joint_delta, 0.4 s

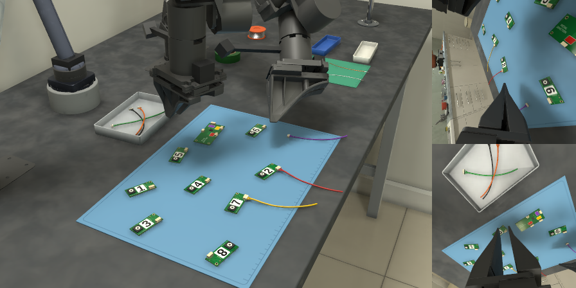R joints 46 19 95 68 90 67, 262 -35 66, -1 -2 -100, 37 93 -2, 18. L joints 21 17 120 -1 58 67, 420 32 60, 36 -70 -62, -39 49 -78, 0. Camera 683 -654 468, -40 74 -54, 88 47 -1

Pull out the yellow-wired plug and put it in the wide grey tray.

R385591377530501265500 L505500500496510514500
